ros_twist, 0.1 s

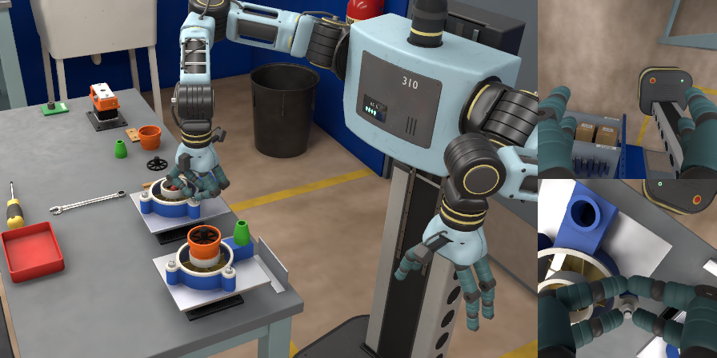R 442 -214 944, 0 0 -100, -34 94 0, 0, tips 19 -7 109, 19 7 109, -19 12 109, -19 -12 109. L 372 333 1045, 0 0 -100, 0 -100 0, 112, tips 19 66 131, 19 -66 131, -19 -66 131, -19 66 131. Base. Camera 1029 686 1682, -55 -64 -54, -77 64 3

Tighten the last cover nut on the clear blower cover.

right_twist: {linear: {x: 0.003, y: 0.034, z: -0.002}, angular: {x: -0.01, y: -0.02, z: -2.06}}
right_gripper: {position: 0.000}
right_thumb: {thumb_x: 0.000, thumb_y: 0.020, thumb_z: -0.016}
right_index: {index_x: 0.000, index_y: -0.026, index_z: -0.008}
right_middle: {middle_x: 0.000, middle_y: -0.034, middle_z: -0.019}
right_ring: {ring_x: 0.000, ring_y: 0.028, ring_z: -0.020}
left_twist: {linear: {x: 0.000, y: 0.000, z: 0.000}, angular: {x: 0.00, y: 0.00, z: 0.00}}
left_gripper: {position: 0.112}
left_thumb: {thumb_x: 0.000, thumb_y: 0.000, thumb_z: 0.000}
left_index: {index_x: 0.000, index_y: 0.000, index_z: 0.000}
left_middle: {middle_x: 0.000, middle_y: 0.000, middle_z: 0.000}
left_ring: {ring_x: 0.000, ring_y: 0.000, ring_z: 0.000}
cmd_vel: {linear: {x: 0.000, y: 0.000}, angular: {z: 0.00}}
